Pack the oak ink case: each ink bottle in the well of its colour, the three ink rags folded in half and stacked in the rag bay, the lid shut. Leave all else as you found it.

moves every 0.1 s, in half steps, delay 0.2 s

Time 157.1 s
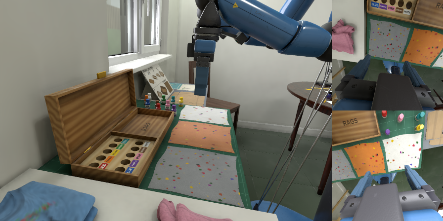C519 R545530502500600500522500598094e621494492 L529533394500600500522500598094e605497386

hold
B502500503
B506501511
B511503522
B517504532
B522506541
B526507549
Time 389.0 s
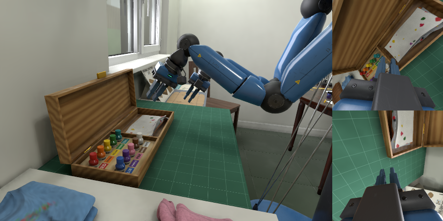C519 R534571503453588510414452519015e634549491 L491552443447584513582546534016e588538405

R531492518 L477454501520472501500
R525494514 L475458501519470499500
R517496510 L469460504519470499500
R511498506 L465462505519472499500
L457464506521472498500
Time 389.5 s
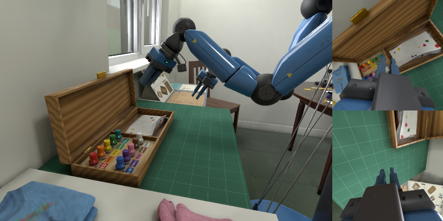C519 R543568508453588510414452519015e642551492 L484539443444582513568537563016e581533407

R503500501 L449462507521472498500
L443466508521474498500
R500498500 L439472509521474498500
L437478510521472498500
L435480511521472498500
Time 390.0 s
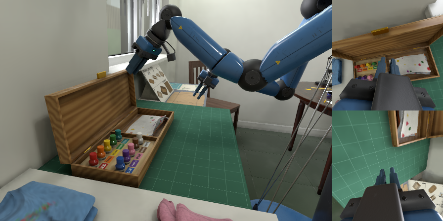C519 R544569509454588510414453519015e643551492 L470530445442580514549521585016e570523410

L442484510519476499500
L452486508514480499500
L462490507513486499500
L472492505511488500500
L482494503506492500500
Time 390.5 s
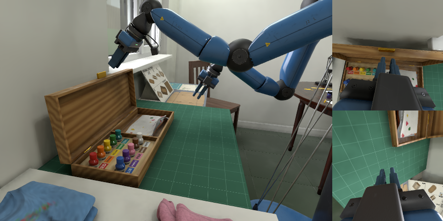C519 R544568509454588510414453519015e643551492 L455525448441579514528505596016e560509413

L487496501504496500500
L494496500503498501500
L498498501500498500500
hold
hold
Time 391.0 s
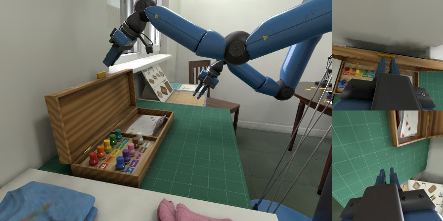C519 R544568509454588510414453519015e643551492 L451524448440579514523500597016e557504413

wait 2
L500500500500500500540
L498502501500498500540
L497502499500498500540
L497504499500500500540
L496506500500500500540
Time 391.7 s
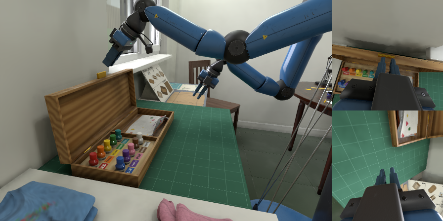C519 R544568509454588510414453519015e643551492 L450525448440579513522500598016e556504414

L494508502500500500540
L493508503500500500540
L492510501500500500537
L490512502
L490516502
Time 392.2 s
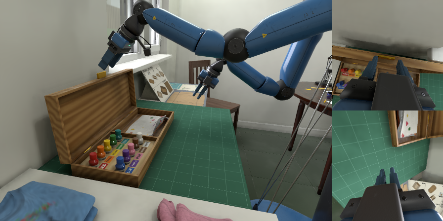C519 R544568509454588510414453519015e643551492 L449527449440579513522500598056e556502414

L488516503
L487516501
L489512500
L492512501
L493512503
